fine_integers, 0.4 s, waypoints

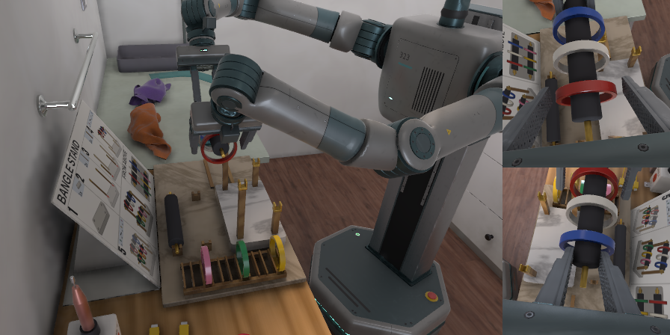R 699 -162 276, 19 57 -80, 95 -32 0, 35. L 739 -38 264, -19 -59 -79, -95 31 0, 98. Base. Camera 1072 590 682, -46 -69 -56, -85 53 4
69882,-16249,27613,-21675,-15610,-7245,3453,73875,-3845,26372,15020,-20640,5170,9807,0,0,0

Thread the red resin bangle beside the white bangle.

69878,-16228,27681,-21644,-15590,-7292,90,74274,-2713,27640,15118,-20585,5192,9807,1,5,0
